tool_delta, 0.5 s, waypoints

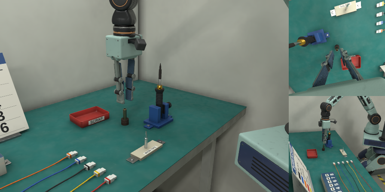R -57 260 730, -1 100 1, -63 0 -77, 26. Camera 361, 0 34 94, 100 -1 0

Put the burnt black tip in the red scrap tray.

R526468386501500500500
